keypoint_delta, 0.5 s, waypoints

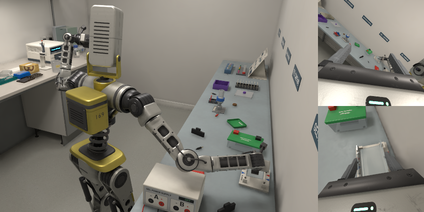R 495 763 1017, 35 64 68, 91 -7 -41, 76. L -341 308 1621, 100 7 -6, -2 -43 -90, 110. Base. Camera 833, 1 41 91, 100 -3 0

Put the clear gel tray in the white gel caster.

R504507498505499497493500504 L500500500 B500500500
